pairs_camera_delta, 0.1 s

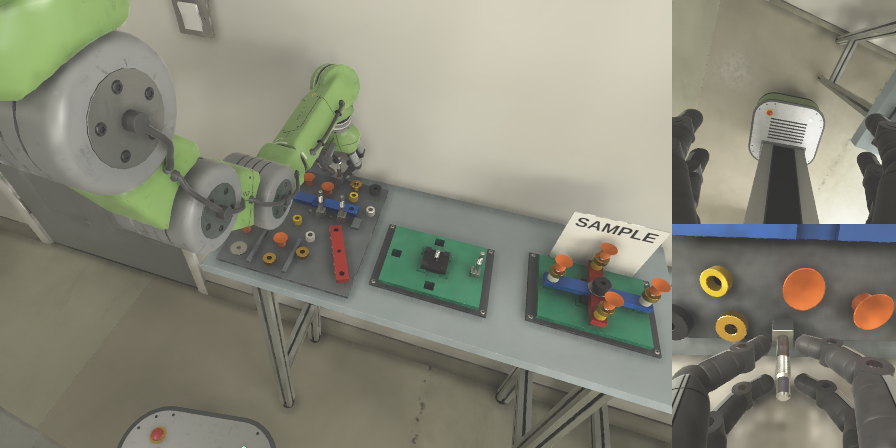R 12 -139 1036, 6 49 87, -96 -21 18, 19, tips 18 -18 147, 18 17 146, -18 16 146, -18 -17 146. L -433 -107 842, 0 67 74, 100 -1 2, 126, tips 18 74 147, 18 -74 147, -18 -74 147, -18 74 147. Base. Camera 721, 0 -67 -74

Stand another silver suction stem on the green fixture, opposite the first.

R: position x=+0 y=+9 z=+10 rotation rx=+0.5 ry=+0.2 rz=-0.3 grip=-18 thumb thumb_x=+0 thumb_y=+5 thumb_z=-1 index index_x=+0 index_y=-3 index_z=+0 middle middle_x=+0 middle_y=-4 middle_z=+0 ring ring_x=+0 ring_y=+4 ring_z=+0 | L: position x=+0 y=+0 z=+0
